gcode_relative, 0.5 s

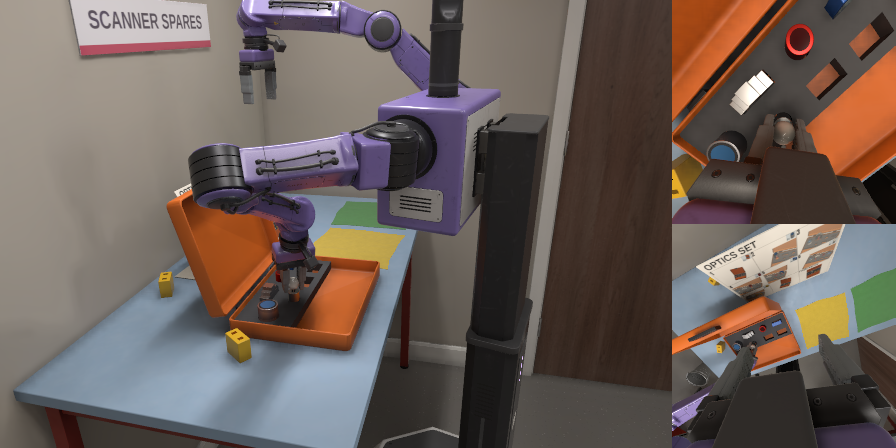R 582 -83 1295, 0 0 -100, 0 -100 0, 94. L 367 133 873, 18 -16 -97, -67 -75 0, 29. Base. Camera -248 1038 1453, 44 -82 -36, -88 -47 -2

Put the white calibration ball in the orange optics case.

T2 G91 G1 X0.0 Y-0.3 Z-11.9 A0.0 B0.0 C0.0 S19.0
